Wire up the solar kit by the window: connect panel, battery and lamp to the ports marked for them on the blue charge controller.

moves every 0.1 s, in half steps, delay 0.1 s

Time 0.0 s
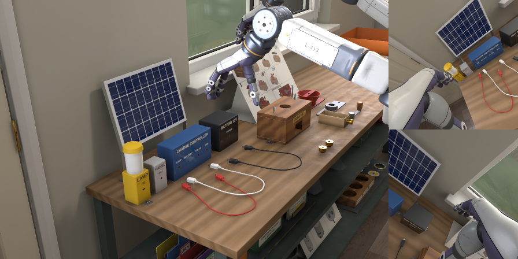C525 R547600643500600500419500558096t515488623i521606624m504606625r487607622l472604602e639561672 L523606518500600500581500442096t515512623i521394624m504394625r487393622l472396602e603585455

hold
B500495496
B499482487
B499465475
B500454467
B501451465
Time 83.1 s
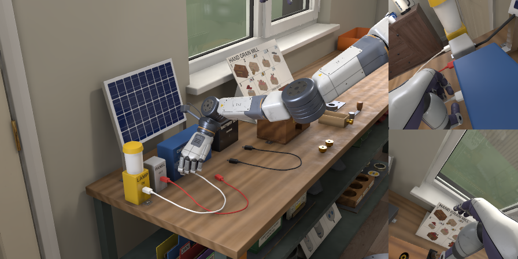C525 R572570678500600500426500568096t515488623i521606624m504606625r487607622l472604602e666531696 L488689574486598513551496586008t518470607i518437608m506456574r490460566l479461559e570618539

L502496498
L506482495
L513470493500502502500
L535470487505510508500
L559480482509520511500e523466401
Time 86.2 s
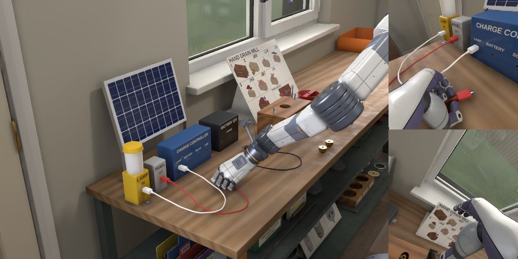C525 R572570678500600500426500568096t515488623i521606624m504606625r487607622l472604602e666531696 L516699572473588540583500556002t518466606i519441608m506456574r490460566l479461559e583611508

Lt499498500i500505500
Lt499498500i500505500
Lt500497500i501505500
Lt499501499i500501499
Lt500497498i501504498m500500499r500500499l500499499
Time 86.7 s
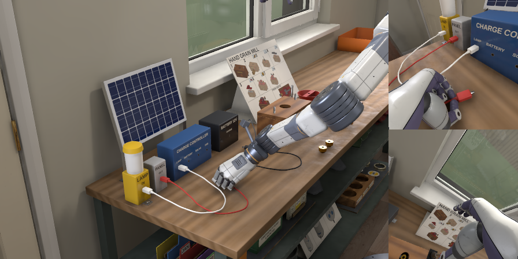C525 R572570678500600500426500568096t515488623i521606624m504606625r487607622l472604602e666531696 L516699572472588540583501556000t518464607i519446609m506456574r490460566l479461559e583611508

Lt500494497i501507496m500500497r500500497l501500497
Lt500493497l501499497
Lm500500497r500500497
Lm500500497r500500497l501499498
Lt500493497m500500497l500500498
Li501507497m500500497r500500497l500500498
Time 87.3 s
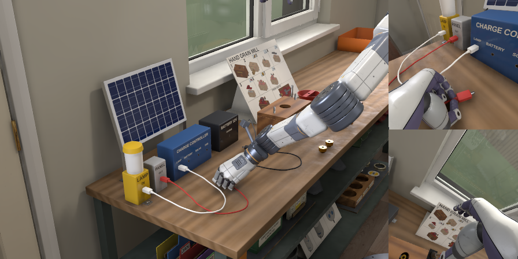C525 R572570678500600500426500568096t515488623i521606624m504606625r487607622l472604602e666531696 L516699572473588540583500556000t518464606i519447607m506456569r490460561l479460555e583611508

hold
Lm500500497r500499497l500499498
hold
L500502500m500500497r500499498l500499498
L500496500
L500488502500498498500e492488499
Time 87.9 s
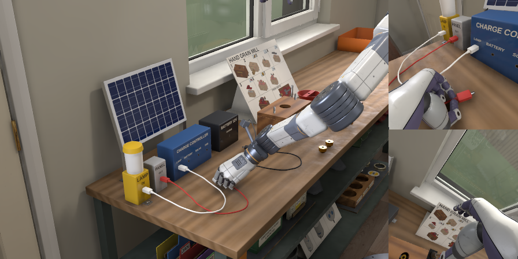C525 R572570678500600500426500568096t515488623i521606624m504606625r487607622l472604602e666531696 L516699572473588539583500556000t518464606i519448608m507456564r490459557l478459552e583611508

L499478506500496498500m500499499r500499499l500499499e490486501
L495472513500492500500t500495498i501504497e490492505
L494474521498486500500t500496499i501504498m500499501r500499500l500500501
L493480531498480498500m500500502r500500501
L489486535498478498500r500500502l501501502
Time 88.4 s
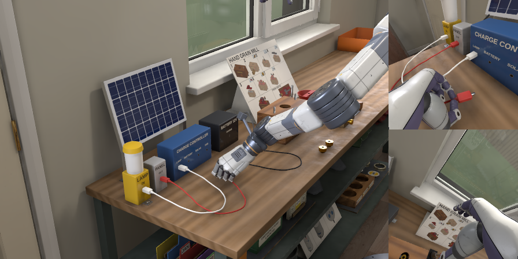C525 R572570678500600500426500568096t515488623i521606624m504606625r487607622l472604602e666531695 L515693575470588537578500563000t518464607i519447608m507455563r490458556l478458551e581610509

L488490537498478498500m500501502
L487490535498478500500
L487490535498476500500
L489490535498476500500
L489490537498478498500
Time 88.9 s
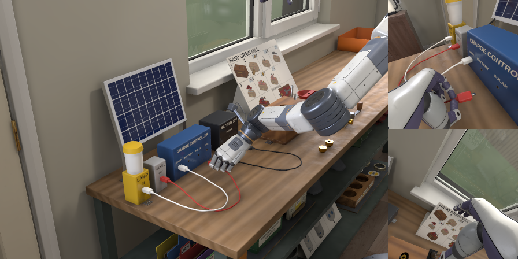C525 R572570678500600500426500568096t515488623i521606624m504606625r487607622l472604602e666531695 L511690585464589528562501579000t518464607i519447609m507456566r490458558l479459553e580621522

L485490534498482498500
L483492530500484500500
L482496524500490500500
L486500517
L491500509500498500500
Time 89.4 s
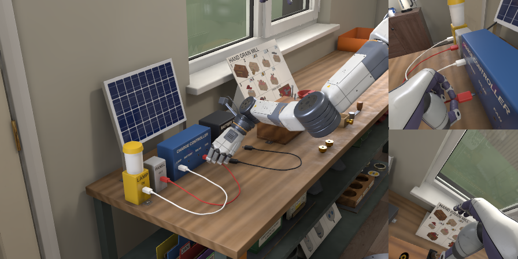C525 R572570678500600500426500568096t515488623i521606624m504606625r487607622l472604602e666531695 L508689592462590523553501585000t518464607i519447609m507456566r490458558l479459553e578626532

hold
hold
hold
L498500500498500498500
L496500502
L494500503498500498500
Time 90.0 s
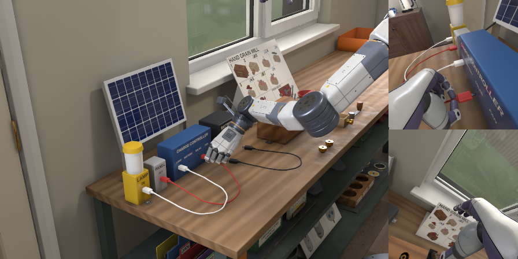C525 R572570678500600500426500568096t515488623i521606624m504606625r487607622l472604602e666531695 L507689592462590522552501585000t518464607i519447609m507456566r490458558l479459553e578626534

L496500502
L494498503
L494498505
hold
L496500504
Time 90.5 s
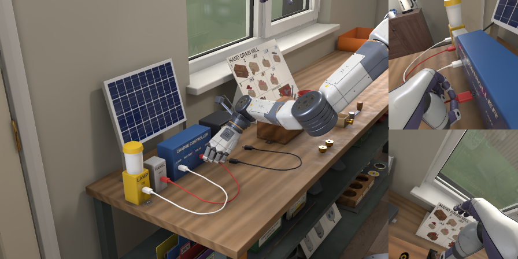C525 R572570678500600500426500568096t515488623i521606624m504606625r487607622l472604602e666531695 L506689593463590521552501585000t517464607i519447609m507456566r490458558l479459553e577626535

L497500506
L495500507
L495500507t501495498i501505497
L495500507t502494497m500499499r499500499
L495500507i501506496m500499498r499499499l500499499
